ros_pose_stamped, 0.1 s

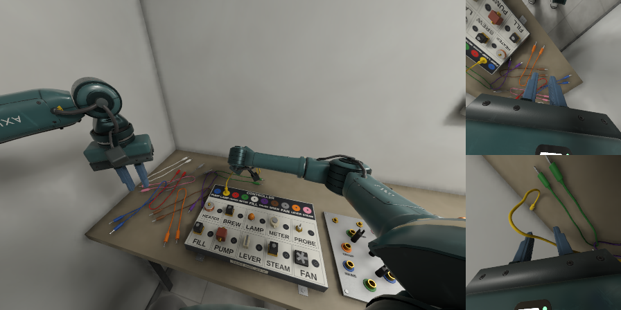R 628 -281 102, 61 -43 -66, -21 72 -66, 40. L 458 96 257, 0 0 -100, 0 100 0, 22. Base. Head -20 34. Camera 112 -31 536, 78 -28 -56, -34 -94 0
right_pose: {position: {x: 0.6280, y: -0.2811, z: 0.1017}, orientation: {x: -0.212, y: 0.887, z: -0.308, w: 0.269}}
right_gripper: {position: 0.0398}
left_pose: {position: {x: 0.4584, y: 0.0958, z: 0.2573}, orientation: {x: 0.001, y: 1.000, z: 0.001, w: 0.002}}
left_gripper: {position: 0.0218}
base: {forward: 0.0000, left: 0.0000, turn_left: 0.000}
head: {pan: -0.352, tilt: 0.600}

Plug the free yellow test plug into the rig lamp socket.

right_pose: {position: {x: 0.6427, y: -0.3044, z: 0.0954}, orientation: {x: -0.067, y: 0.904, z: -0.276, w: 0.318}}
right_gripper: {position: 0.0397}
left_pose: {position: {x: 0.4586, y: 0.0958, z: 0.2574}, orientation: {x: 0.001, y: 1.000, z: 0.001, w: 0.002}}
head: {pan: -0.353, tilt: 0.599}
